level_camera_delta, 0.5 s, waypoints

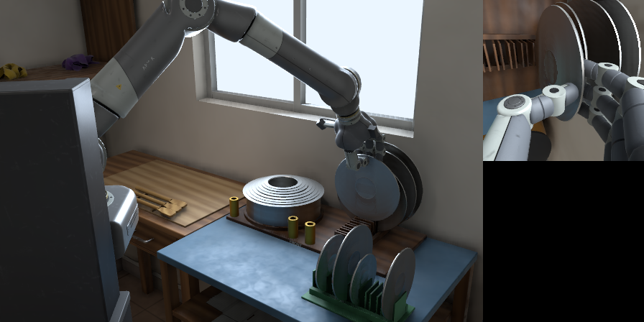R 318 471 1264, 34 85 40, 55 -52 65, 0, tips 0 7 165, 30 27 177, 0 26 177, -30 26 176. Base. Camera 721, -1 34 94, 100 4 0

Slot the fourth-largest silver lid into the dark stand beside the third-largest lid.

R501516501500501500501t500502499i500496498m500495498r500495498 B500500500
